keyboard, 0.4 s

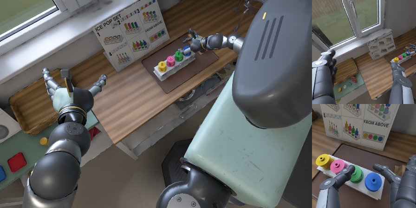R 99 975 750, -67 62 41, 50 -3 86, 41, tips 0 -30 145, 23 101 131, 0 29 147, -23 100 132. L -255 496 280, -27 45 85, 95 28 15, 126, tips 0 76 145, 23 -74 147, 0 -74 147, -23 -74 147. Base. Camera 1902, -5 93 37, 100 6 0

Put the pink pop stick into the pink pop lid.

R> d74 f4 w59 k1 e8 l2 x2
